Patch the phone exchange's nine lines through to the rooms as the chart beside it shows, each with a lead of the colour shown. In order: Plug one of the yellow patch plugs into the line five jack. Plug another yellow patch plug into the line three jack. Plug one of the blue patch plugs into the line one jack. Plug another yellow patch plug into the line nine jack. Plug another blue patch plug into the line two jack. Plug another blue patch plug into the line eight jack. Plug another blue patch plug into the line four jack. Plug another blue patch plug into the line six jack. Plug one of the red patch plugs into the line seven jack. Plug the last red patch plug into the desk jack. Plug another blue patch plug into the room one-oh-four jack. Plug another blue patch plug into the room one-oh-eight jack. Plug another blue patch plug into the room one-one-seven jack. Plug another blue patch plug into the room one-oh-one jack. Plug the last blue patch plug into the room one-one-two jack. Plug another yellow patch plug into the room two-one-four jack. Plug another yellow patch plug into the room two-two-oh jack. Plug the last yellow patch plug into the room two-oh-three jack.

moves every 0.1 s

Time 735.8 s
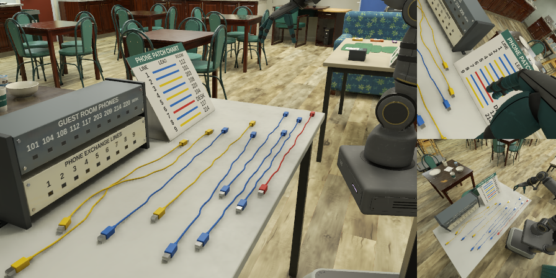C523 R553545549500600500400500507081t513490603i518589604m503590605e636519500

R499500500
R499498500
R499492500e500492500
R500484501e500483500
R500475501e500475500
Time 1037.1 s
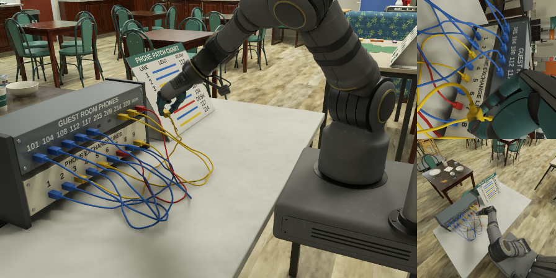C523 R471579475468584545418500442005t514526604i514550606m505537552e537507407

R473501474499476500500
R471502477499475500500e484509511
R468504481500475500500e479514513
R466506486500475500500e475519517
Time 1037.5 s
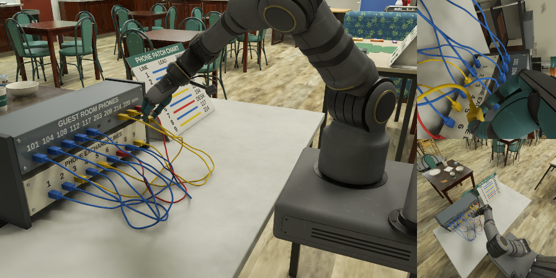C523 R461580467457584534438500422005t513526604i514550606m505537552e532510411

R464507492500476500500e472523523
R463509498499477500500e470526528
R463510504499480501500e471529531
R465511508499483501500
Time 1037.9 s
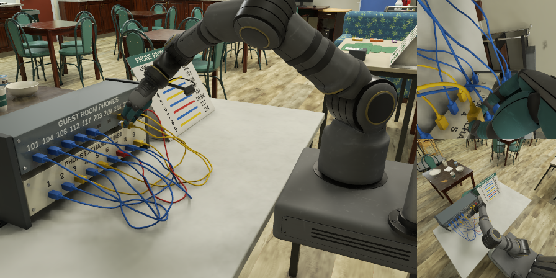C523 R449582464451584522460500408005t513526604i514550606m505537552e523518419

R471510510
R477508509
R486505506500498501500
hold
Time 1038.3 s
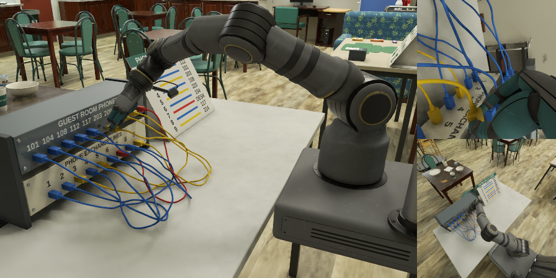C523 R440585467448584516469500405005t513526604i514550606m505537552e517525426

hold
hold
hold
R497498502499501501500
R493497503498502501500
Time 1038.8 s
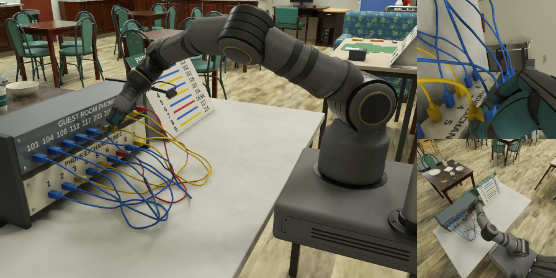C523 R440586467448584516469499405005t513526604i514550606m505537552e517525427

R491498505
R491499505
R492500505
R492500505
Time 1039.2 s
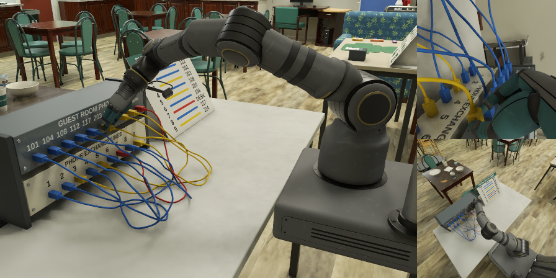C523 R436585468447584516468498405005t513526604i514550606m505537552e516527429

hold
hold
hold
hold
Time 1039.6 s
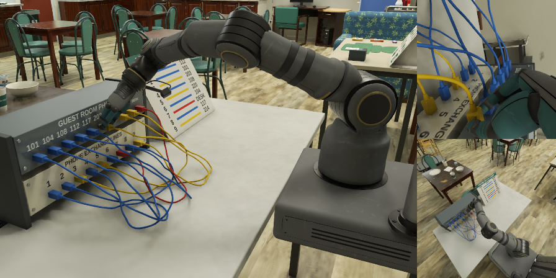C523 R436585469448584516468498405005t514526604i514550606m505537552e516528430

R497500502t500513496i501487495m500500501
R497500503t502522492i504478490
Rt503530485i506470483
Rt503530485
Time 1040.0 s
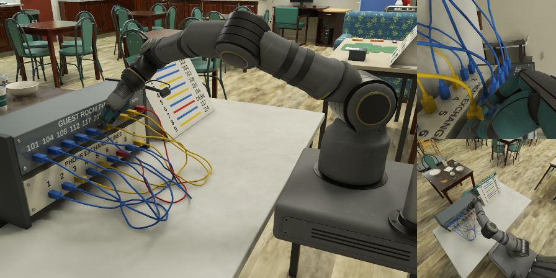C523 R435585469447584516468498405003t514528604i513549605m505537553e516528431

Rt503530485
Ri507470483
Rm500500499
hold
R498501502
R497501503
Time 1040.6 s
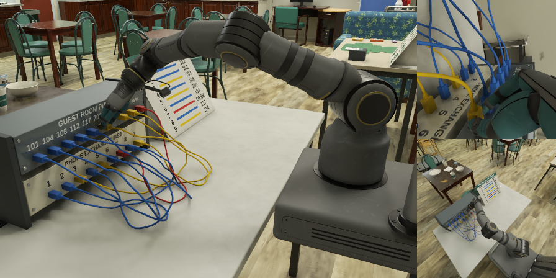C523 R435585469447584516468498405003t515528604i513550605m505537552e516528431

R496501504
R495501505
R495501505
R495501505t501529486
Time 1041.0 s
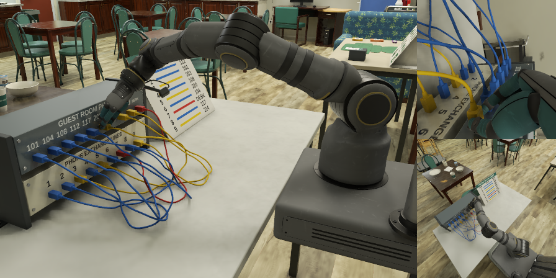C523 R434585470448584515468498405003t516528604i513550606m505537552e516529432

R494501505
R494502506
R493502506
hold
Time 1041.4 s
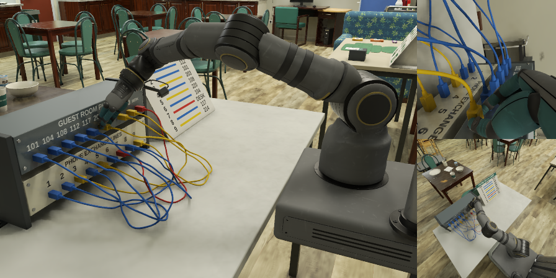C523 R434585470448584515468497405003t516528604i513550606m505537552e515529432

R493502506
R493502507
hold
hold
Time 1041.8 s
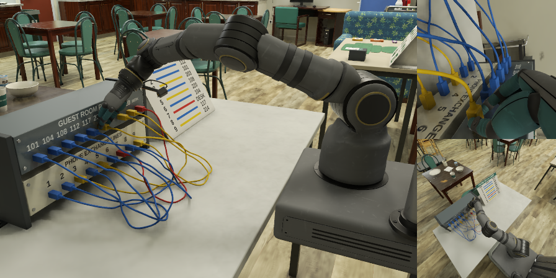C523 R433585470448584515468497405003t516528604i513550606m505537552e515530433

hold
R499500502t500522491i505475489
R502499500t500508497i502491497
R502496499t500499500i500501500
R503493499t500499500
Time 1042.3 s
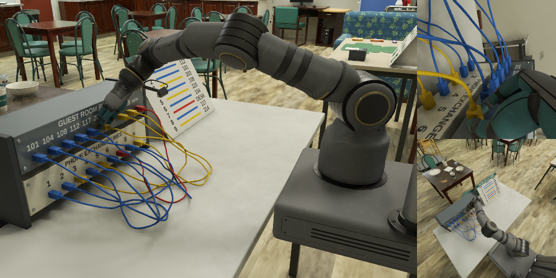C523 R433585470447584516468498405006t516527604i513552606m505537552e515529432

R507483497t500499500i499501500e504490491
R514473494t500498500i500501500e508483486
R528467487t500495500i500505499m500500502e516471475
R542465481t498489500i500510499e526461468
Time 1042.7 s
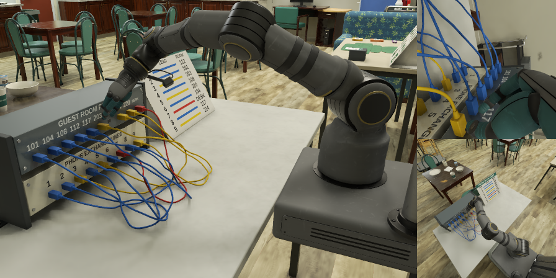C523 R437578468447583516468498405008t516525604i513554606m505537553e518524428

R553466475t498486500i500515499m500500504e536455464
R558468473t498489500i500511500m500500505e543455466
R555473475t498494500m500500505e544461471
R548478478m500500505e542468478
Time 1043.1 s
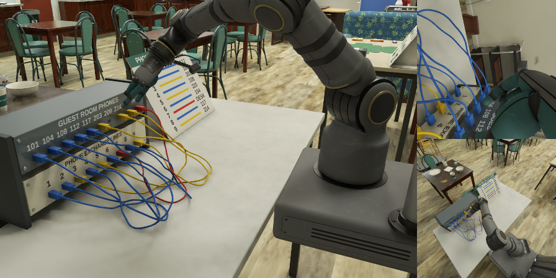C523 R457566459447583517467498405029t513511604i513567605m505537559e530509417

R537484484m500499504e534477485
R526489488499500499500
R516494493m500500501
hold
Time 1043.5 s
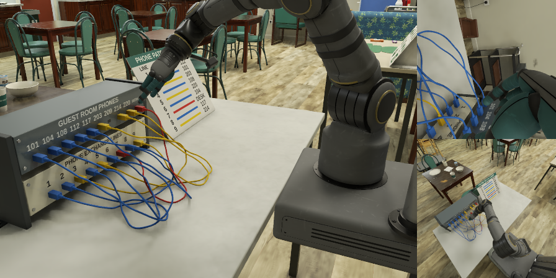C523 R465563455447583516467497406029t513511604i513568605m505536562e540503413

hold
hold
hold
hold
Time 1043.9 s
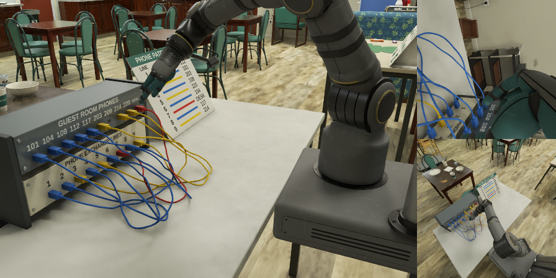C523 R466562455447583516467497405029t513511604i513568605m505537562e541502412

hold
hold
hold
hold
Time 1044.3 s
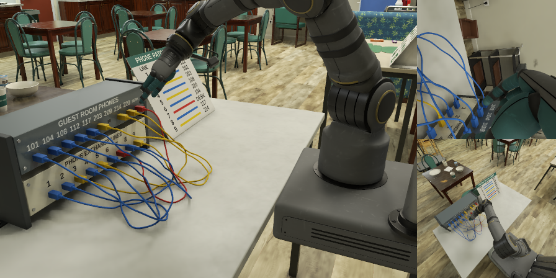C523 R466562455447583516467497405029t513511604i513568605m505537562e541502412

done
